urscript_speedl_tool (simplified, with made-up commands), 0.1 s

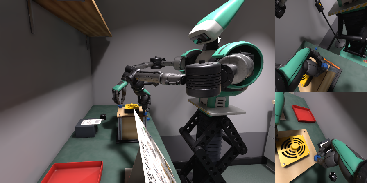R -110 257 892, 2 100 2, -76 2 -65, 8, tips 15 35 125, 24 58 125, 6 59 125, -10 40 66, -22 39 60. L 42 265 768, -1 100 0, -43 -1 -90, 9, tips 15 -34 125, 24 -59 126, 6 -57 124, -10 -40 66, -21 -39 59. Base. Camera 450, 0 21 98, 100 0 0

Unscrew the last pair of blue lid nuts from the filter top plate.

right: speedl(in_tool([-0.002, 0.001, -0.004, 0.00, -0.01, 1.84]), a=5)
right: rq_move(233)
right: set_thumb([0.000, 0.000, 0.000])
right: set_index([0.000, 0.000, 0.000])
right: set_middle([0.000, 0.000, 0.000])
right: set_ring([0.000, 0.000, 0.000])
right: set_little([0.000, 0.000, 0.000])
left: speedl(in_tool([0.004, 0.005, -0.002, -0.01, 0.02, -1.81]), a=5)
left: rq_move(231)
left: set_thumb([0.003, -0.010, -0.011])
left: set_index([0.000, 0.000, 0.000])
left: set_middle([-0.001, -0.011, 0.008])
left: set_ring([0.000, 0.000, 0.000])
left: set_little([0.000, 0.000, 0.000])
set_base([0.000, 0.000, 0.00])
